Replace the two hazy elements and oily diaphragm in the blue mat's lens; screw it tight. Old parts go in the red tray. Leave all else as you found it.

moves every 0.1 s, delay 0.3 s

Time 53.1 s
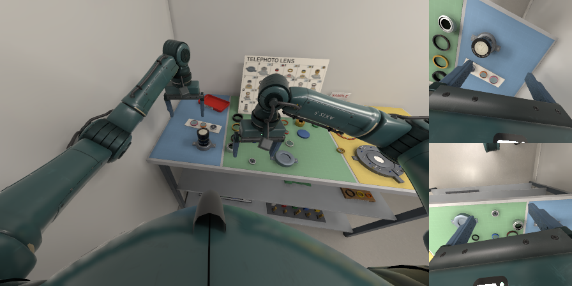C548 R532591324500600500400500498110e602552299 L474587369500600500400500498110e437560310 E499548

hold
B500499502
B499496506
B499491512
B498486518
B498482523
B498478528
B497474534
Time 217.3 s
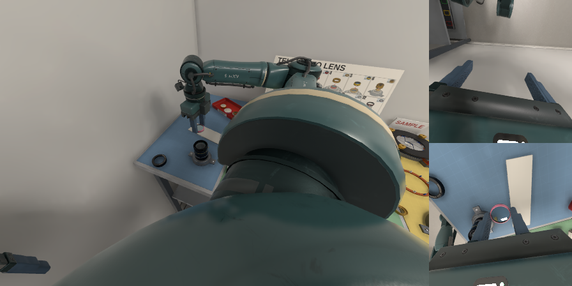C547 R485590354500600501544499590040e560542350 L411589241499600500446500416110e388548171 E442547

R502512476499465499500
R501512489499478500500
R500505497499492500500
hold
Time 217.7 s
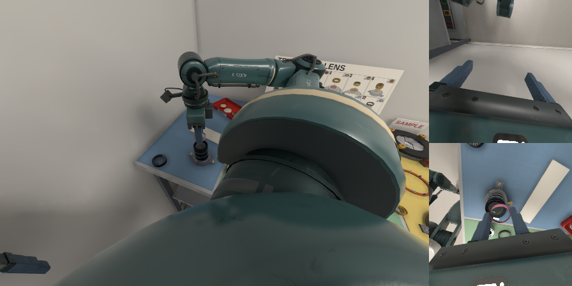C547 R487586336500600501490499600040e561540350 L411589241499600500446500416110e388548172 E442547

R500500500
hold
R500501500
R500503500
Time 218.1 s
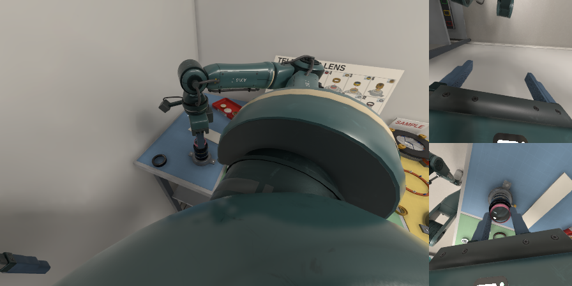C547 R487588335500600500477500597040e560541350 L411589241499600500446500416110e388548171 E442547

R500506500
R500508500
R500507500
R500504500
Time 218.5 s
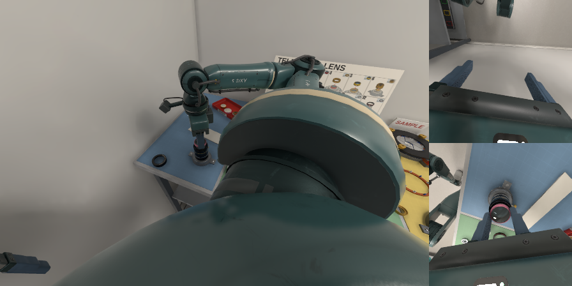C547 R487589335500600500477500597040e561541350 L411589241499600500446500416110e388548171 E442547

R500502500
hold
hold
R500500500
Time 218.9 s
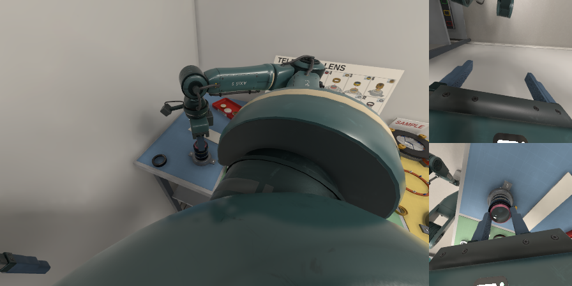C547 R487592335500600500477500597040e561541350 L411589241499600500446500416110e388548171 E442547

hold
hold
hold
R500500500500500500510
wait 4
R500498500
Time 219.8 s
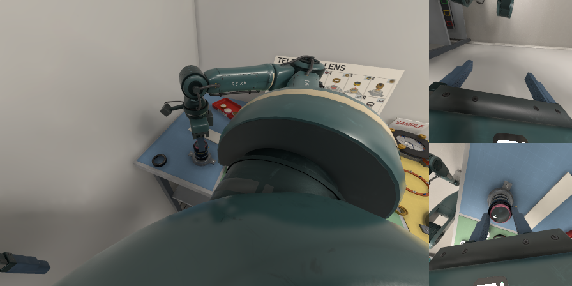C547 R487592335500600500477500597050e561541350 L411589241499600500446500416110e388548171 E442547

R500496500
R500493500
R495489500500494500500
R484486499500480500500
R471489497500468500512
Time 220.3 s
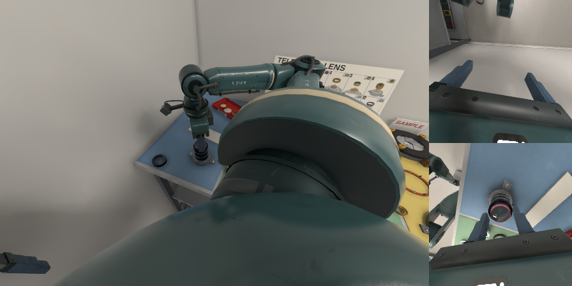C547 R487591335500600500477500597050e561541350 L411589241499600500446500416110e388548171 E442547

R459501496500463500500e447536511
R453514495500463500500e446523508
R451522495500463500500e452510506
R453527496500462500500e456509502
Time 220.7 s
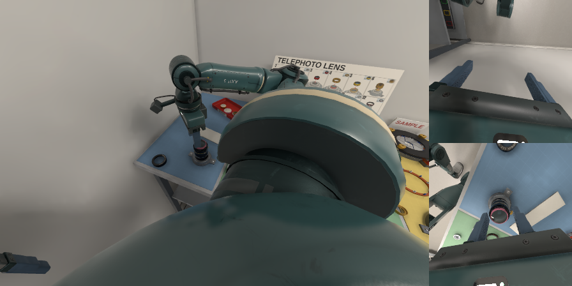C547 R481586334500600500453500588053e551550353 L411589241499600500446500416110e388548171 E442547

R455530497500462501500
R461530497500463501500
R471528497500463501500
R482522498500468501500
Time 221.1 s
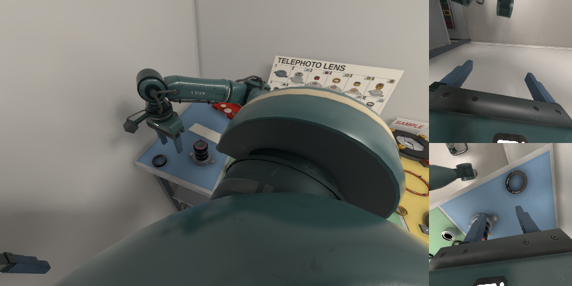C547 R460594332501600500413501549062e530558355 L411589241499600500446500416110e388548171 E442547

R493511499500483500500
R499503500500495500500
hold
hold
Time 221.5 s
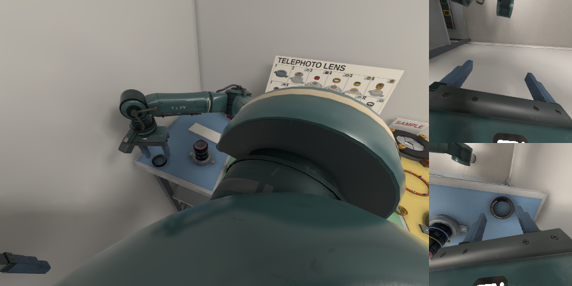C547 R447605331500600500400500499062e518563353 L411589241499600500446500416110e388548171 E442547

R500507500
R500512500
R500511500
R500506500
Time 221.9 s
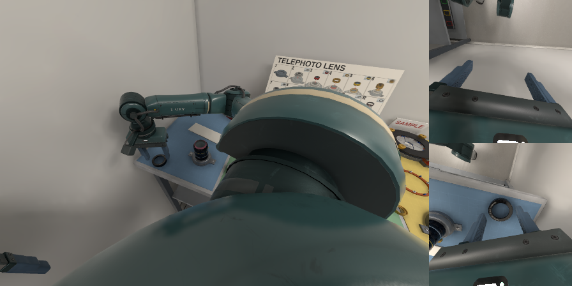C547 R447606331500600500400500494062e518563353 L411589241499600500446500416110e388548171 E442547

R500503500
R500502500500500501460
R500501500500500500460
R500500500500500500460
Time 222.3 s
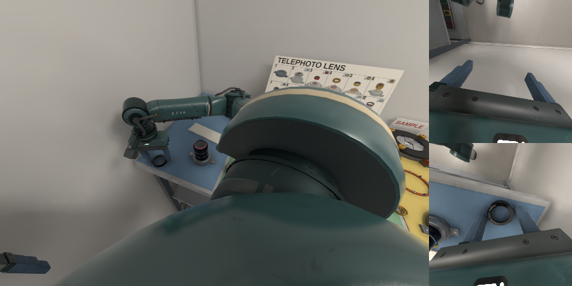C547 R447610331500600500400500495062e519564353 L411589241499600500446500416110e388548171 E442547

R499499500500500500490
R500499500500500500490
R500497500500500500490
R502493500500498500500
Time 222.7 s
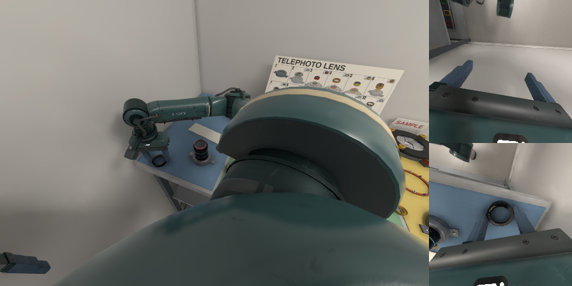C547 R447611331500600500400500494053e519565353 L411589241499600500446500416110e388548171 E442547

R511482502500485500500
R523471503500471500500
R535464503499464500500
R541461503499462499500
